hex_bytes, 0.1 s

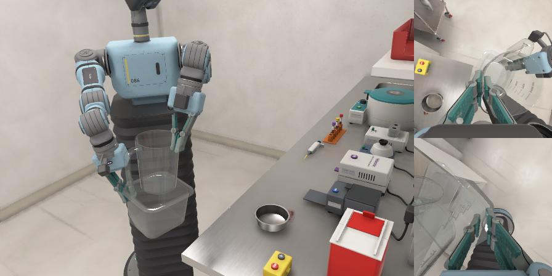R -253 538 819, 24 97 2, -97 24 1, 11. L -98 384 804, -26 93 -25, -93 -17 34, 4. Camera 708, -2 42 91, 100 5 0

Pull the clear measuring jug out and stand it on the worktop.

800800800800800800FF27F775D7A084782A75AFFF
